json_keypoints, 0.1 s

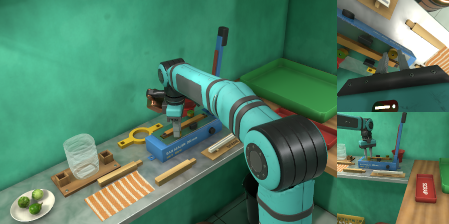R 552 -393 930, 0 0 -100, -36 93 0, 26. Camera 29 486 1656, 45 -72 -53, -87 -49 -7
{"arm": {"points": [551.3, -393.0, 1050.4, 559.7, -414.2, 930.4, 543.3, -371.5, 930.4]}}

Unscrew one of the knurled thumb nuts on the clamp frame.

{"arm": {"points": [551.4, -393.3, 1049.9, 567.4, -405.1, 929.9, 535.4, -380.7, 930.0]}}
